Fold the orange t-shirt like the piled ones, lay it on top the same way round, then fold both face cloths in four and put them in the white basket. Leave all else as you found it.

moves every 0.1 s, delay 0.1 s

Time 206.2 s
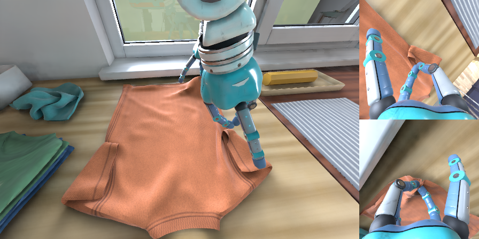C545 R520552353500600509512509401000t500492621i575500622m500505618r425500622e578480309 L526544295537593505592462511000t500502622i588500615m500494625r412500615e437477292 E492545

R492492498502500500500 L493490498t500499499i496500503m500507496
R492494498502500500500 L493492499i500500499m500507496r501500500
R494495499 L494493499i503500498r498500499
R495495499501500500500 L496494499r497500498
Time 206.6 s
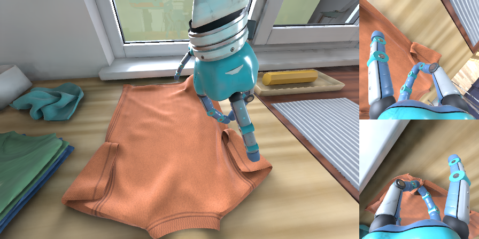C545 R517550353499599512511512401000t500492621i575500622m500505618r425500622e577479309 L523541294537593505592462511000t500503622i584500618m500494625r418500619e434474292 E492545

Li501500499r497500498
Lt500499499i501500499
L500499499m500507496
Li501500500
Lm500506496r499500500
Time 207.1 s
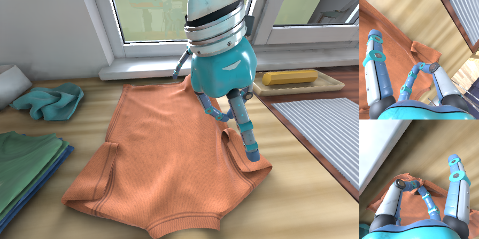C545 R516549353499599513511513401000t500492621i575500622m500505618r425500622e576478309 L522540294537593505592462511000t500503622i586500616m500494625r415500616e432473292 E492545

L500500499t500501499i501500499m500503497r497500498
L501502500t500505500i504500497m500498498r493500495
L502504500t500510501i508500493m500493500r491500493
L502505500r492500494
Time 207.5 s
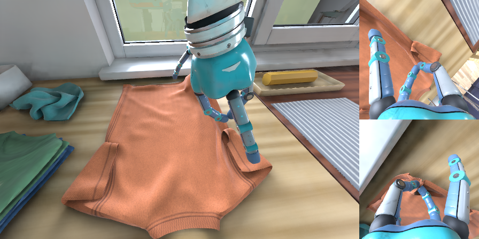C545 R516549353499599513511513401000t500492621i575500622m500505618r425500622e576478309 L523540294537593505592462511000t500505621i587500616m500493623r412500615e432474292 E492545

L502506501t500508501m500491501
L503507501t500505500m500494500
L504508501499500501500t500506500i505500496m500494500
L504508501
